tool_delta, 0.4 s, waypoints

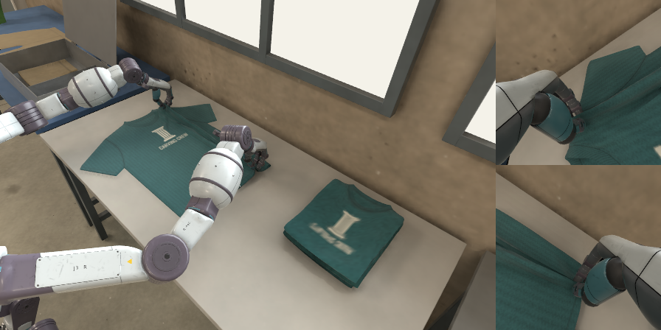R 46 869 943, 2 100 2, 69 -3 72, 0, tips 21 53 151, 26 72 154, 6 68 153. L -389 868 1365, 2 100 2, -69 3 -72, 0, tips 23 -52 150, 29 -72 154, 6 -71 153. Base. Camera 1709, 2 68 74, 100 -3 0

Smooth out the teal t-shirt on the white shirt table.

R499504456493500500500t505529486i503475489m501491496 L499496457507500500500t503473487i500522491m501509496 B500500500
